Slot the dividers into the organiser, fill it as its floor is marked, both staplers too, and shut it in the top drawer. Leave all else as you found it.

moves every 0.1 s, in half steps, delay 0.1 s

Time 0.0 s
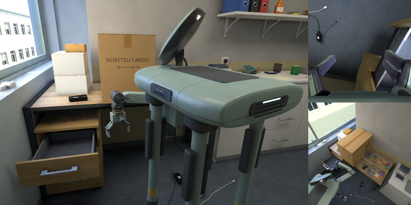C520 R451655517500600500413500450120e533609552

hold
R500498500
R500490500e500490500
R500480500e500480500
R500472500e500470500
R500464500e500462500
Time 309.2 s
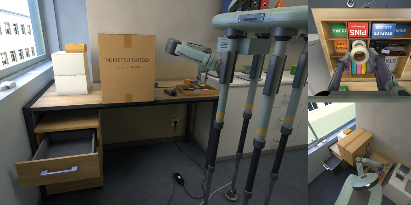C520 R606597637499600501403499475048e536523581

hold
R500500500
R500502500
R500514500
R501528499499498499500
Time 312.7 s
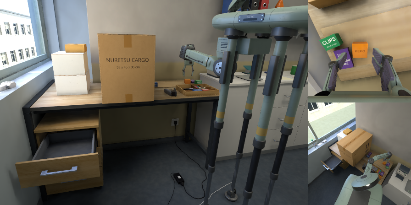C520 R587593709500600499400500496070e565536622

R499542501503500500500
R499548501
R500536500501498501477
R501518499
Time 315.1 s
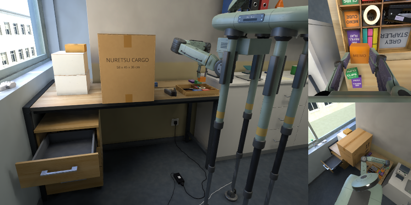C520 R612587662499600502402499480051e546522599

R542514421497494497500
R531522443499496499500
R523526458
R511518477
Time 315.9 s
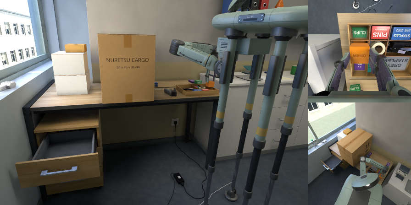C520 R623592641499600501403500475051e544525597

R503530500
R503536500
R500536500
R500536500e499512504
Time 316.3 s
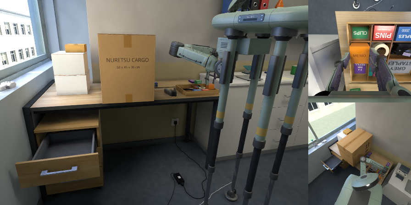C520 R623598641500600500403500475051e544528598

R500532500500500500510e501508504
R500516500500500500506
R500504500
hold
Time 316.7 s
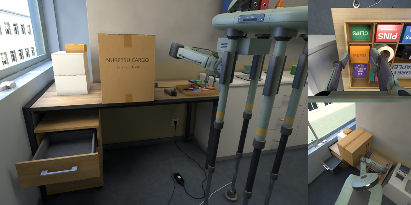C520 R623603641500600500403500475057e544530599

hold
hold
R500476503
R499452507500500500518
R494446528500498500500
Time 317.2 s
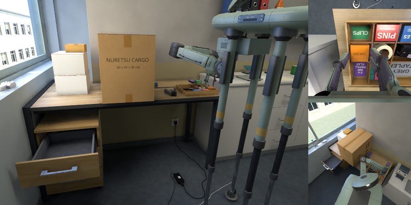C520 R623600641500600500403500475057e544530599

R490456555500496500500
R487474578500494500500e521492524
R484488592500492500500e525498531
R483494599500490500500e530504538
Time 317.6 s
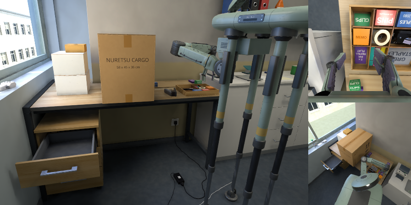C520 R621592654500600500404500471075e546527601

R483496599500492500500e532504538
R483494599501492501500
R483494596501492501500
R483496599503492500500
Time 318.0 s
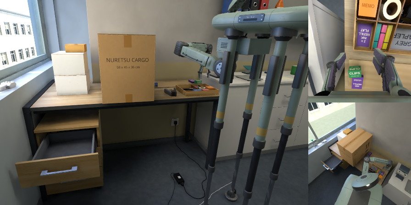C520 R617590676500600499406500465075e554528610

R483498599503492500500e547512544
R484506589503494500500e545512540
R487514575501494501500e544516535
R490522555e533516524
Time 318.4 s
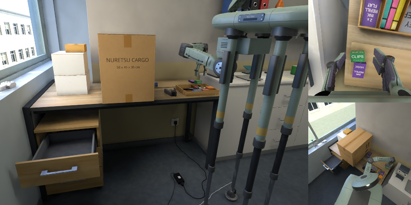C520 R614590696501600499408500460075e563531619

R493524541
R496516521
R499508507
R500502500503500500500
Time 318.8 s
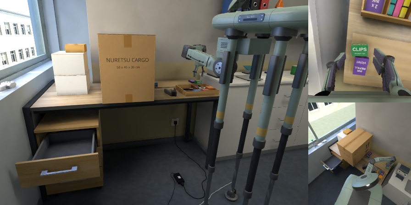C520 R612594703500600499409500459075e569534624

hold
hold
R500522500
R500542500
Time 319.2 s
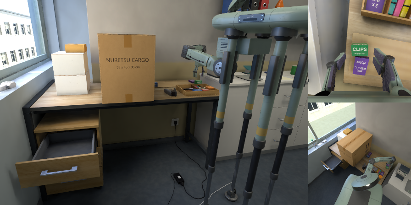C520 R612595703500600500409500459075e569534624

R499546501
R499536501500500500477
R501520499
hold
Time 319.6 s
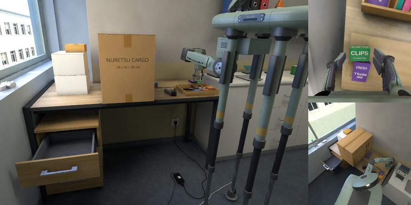C520 R612604703500600500409500459074e568539624

R500500500
hold
hold
R500500500500500500493
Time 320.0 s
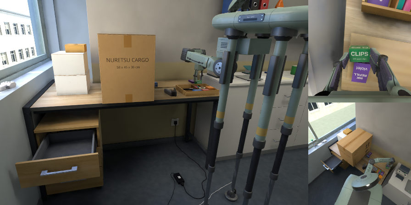C520 R612604703500600500409500459056e568540624

hold
R500496500
R500472500e501478496
R501448496500500500505
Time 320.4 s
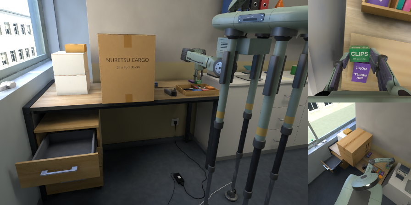C520 R612603703500600500409500459054e568540624

R506438475
R510448448500504500500
R514466412500506500500e451470459
R521484385500508500500e442472448
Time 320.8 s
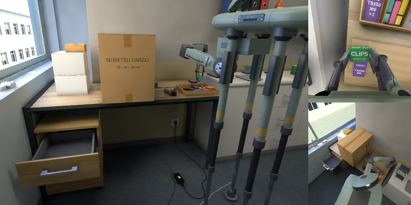C520 R614591695500600501408500461054e565533621

R524492374497510500500e445476445
R524492368497510500500e449482446
R524492368496508499500e458480449
R526494370496508499500e462482450
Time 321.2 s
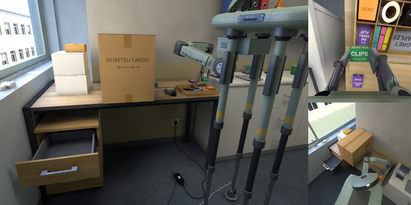C520 R619589667499600502406500467054e553527608

R526494367497510500500e466484452
R524494371499510499500e473486456
R520502393499508499500e480490466
R517514412
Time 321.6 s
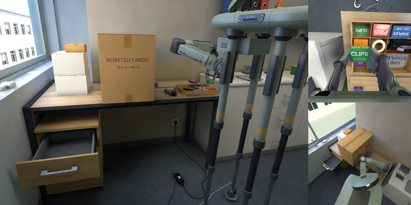C520 R624588640500600501404500473054e545523598

R514524435496502499500
R510528453
R504518476
R501506493500500500500
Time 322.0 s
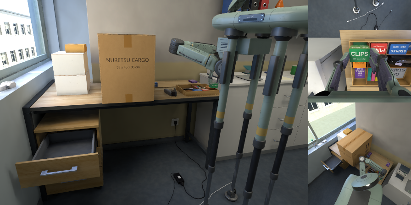C520 R627593627500600500403500475054e543523594

hold
hold
R500512500
R500526500
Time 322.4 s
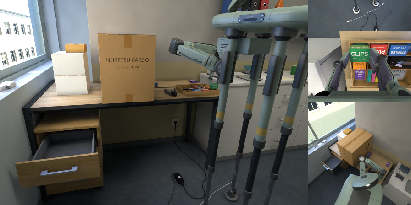C520 R627593627500600500403500475054e543524594

R501534501
R501534501
R500530500
R500526500500500500514e501504504
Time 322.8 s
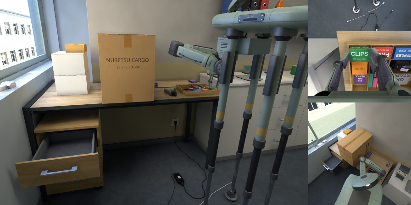C520 R627601627500600500403500475054e543527596

R500516500
hold
hold
hold
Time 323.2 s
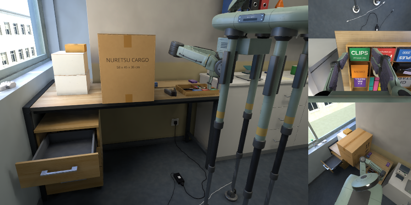C520 R627603627500600500403500475068e543528597

hold
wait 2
R497476511500500500507
R493456527
R484462561
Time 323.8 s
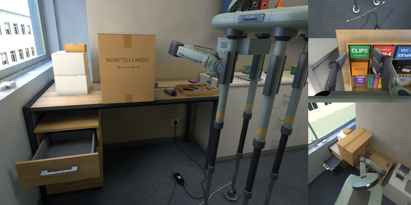C520 R626600629500600500403500475072e543527597

R477480596
R472490616e516508527
R469492622e521508533
R469492624e527510538
